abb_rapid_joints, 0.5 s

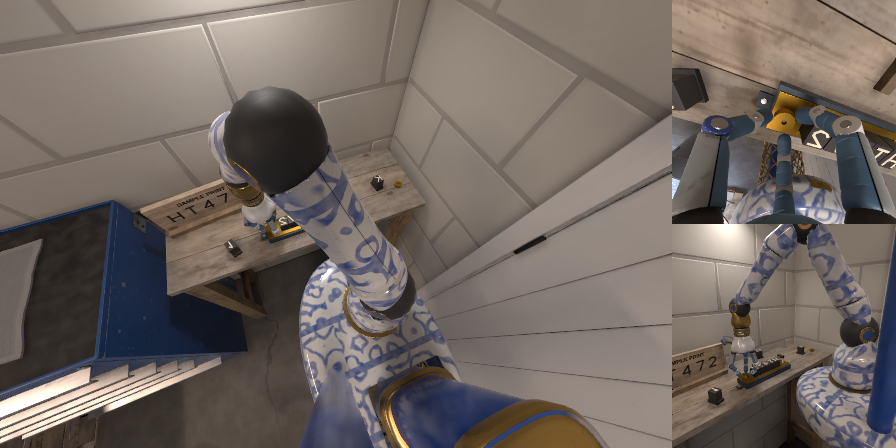R joints -48 24 -19 118 11 40 120, 398 205 56, -1 -1 -100, -14 -99 1, 31, tips 0 -24 146, 21 12 146, -20 12 145. Torso joints 541. Base. Camera 2 127 687, 45 -17 -88, -36 -93 0
MoveAbsJ [-47.8,24.3,-19.1,117.8,11.4,40.3,119.6], vmax, fine, tool0;
g_MoveTo 31.0;
Set_thumb [0.0,-23.5,145.9];
Set_index [20.6,11.5,145.7];
Set_middle [-20.0,12.1,145.4];
Set_torso [540.6];
Set_base [0.0,0.0,0.0];

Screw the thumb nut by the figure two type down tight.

MoveAbsJ [-62.8,33.4,-24.9,104.2,-6.7,61.4,134.6], vmax, fine, tool0;
g_MoveTo 58.8;
Set_thumb [0.0,-37.5,146.9];
Set_index [32.7,18.5,146.7];
Set_middle [-31.2,18.2,146.4];
Set_base [0.0,-0.1,0.0];
